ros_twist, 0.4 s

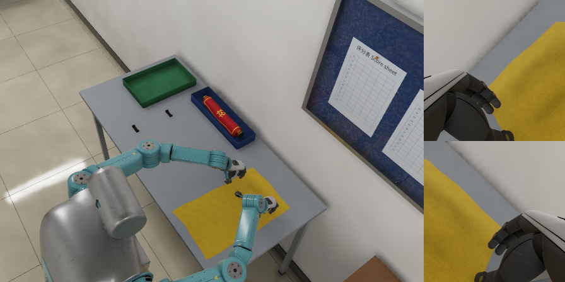R 724 -110 840, 0 0 -100, 100 0 0, 40, tips 15 19 125, 21 74 125, 4 74 125. L 724 101 840, -1 0 -100, -100 0 1, 39, tips 15 -20 125, 21 -74 125, 4 -75 125. Base. Camera 3 -642 2324, 39 51 -77, 83 -56 5

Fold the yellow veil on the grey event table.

right_twist: {linear: {x: -0.007, y: -0.001, z: -0.094}, angular: {x: 0.00, y: 0.00, z: 0.00}}
right_gripper: {position: 0.040}
right_thumb: {thumb_x: 0.000, thumb_y: 0.000, thumb_z: 0.000}
right_index: {index_x: 0.000, index_y: 0.000, index_z: 0.000}
right_middle: {middle_x: 0.000, middle_y: 0.000, middle_z: 0.000}
left_twist: {linear: {x: -0.008, y: -0.001, z: -0.098}, angular: {x: 0.00, y: 0.00, z: 0.00}}
left_gripper: {position: 0.039}
left_thumb: {thumb_x: 0.000, thumb_y: 0.000, thumb_z: 0.000}
left_index: {index_x: 0.000, index_y: 0.000, index_z: 0.000}
left_middle: {middle_x: 0.000, middle_y: 0.000, middle_z: 0.000}
cmd_vel: {linear: {x: 0.000, y: 0.000}, angular: {z: 0.000}}
